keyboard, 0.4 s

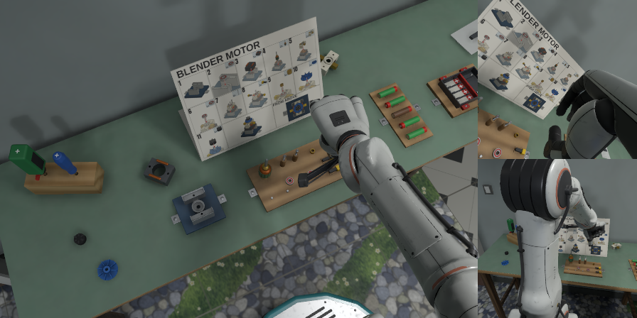R 211 890 450, 16 96 22, -26 -17 95, 10, tips 25 44 155, 25 89 156, 9 62 105, -14 57 94, -31 55 85. Base. Camera 1928, 0 92 40, 100 0 0

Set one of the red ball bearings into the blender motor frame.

> d40 f22 w27 i2 j1
